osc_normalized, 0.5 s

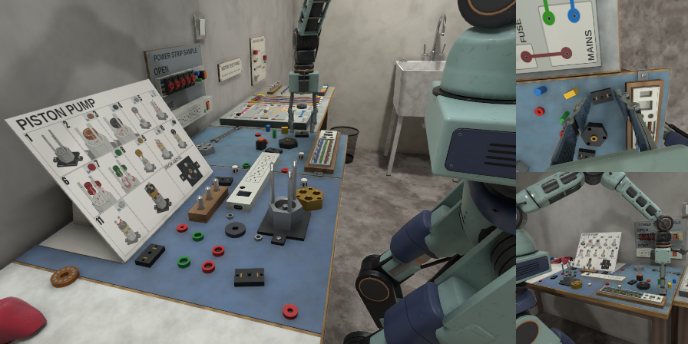R 445 -420 37, 0 1 -100, -96 -29 0, 57. Base. Camera 158 589 368, 37 -82 -44, -92 -40 -3

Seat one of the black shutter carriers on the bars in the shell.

[0.001, 0.002, -0.063, 0.000, 0.000, 0.000, 0.18, 0.000, 0.000, 0.000]
